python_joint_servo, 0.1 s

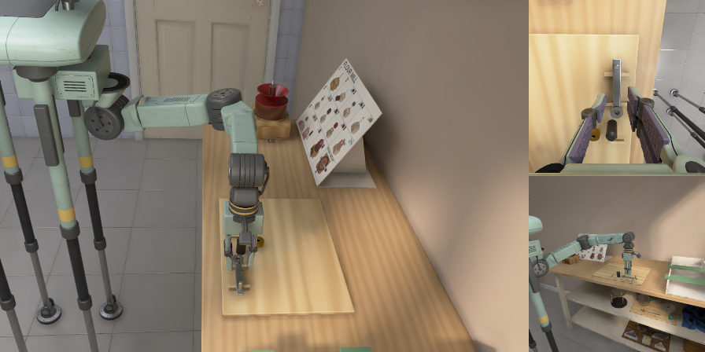R joints 14 104 87 76 77 96 -1, 579 -478 927, 0 0 -100, -100 1 0, 34. Torso joints 615. Base. Camera 487 -1272 1710, 13 81 -57, 99 -10 8
arm.servo_j([0.249, 1.822, 1.518, 1.330, 1.338, 1.679, -0.022])
arm.gripper.move(0.034)
torso.move(0.615)
base.move(0.000, 0.000, 0.000)

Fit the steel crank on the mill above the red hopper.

arm.servo_j([0.241, 1.793, 1.537, 1.355, 1.362, 1.642, -0.024])
